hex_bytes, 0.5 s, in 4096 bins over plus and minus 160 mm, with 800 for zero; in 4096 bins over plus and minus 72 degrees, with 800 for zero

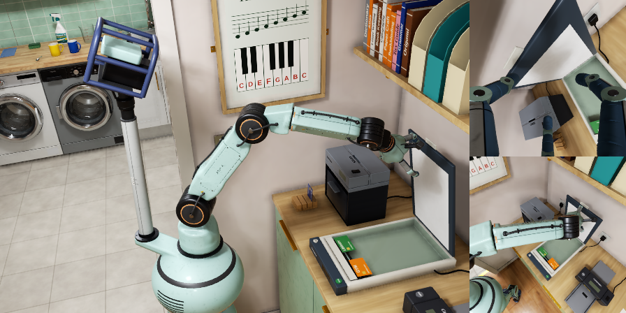R 502 868 1353, 62 67 41, -57 75 -34, 100, tips 0 -58 147, 50 29 147, -50 29 147. Camera 1303, -4 51 86, 100 8 0

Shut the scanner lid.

7CF6EB7D57F58548364C3800800800800800800800800800
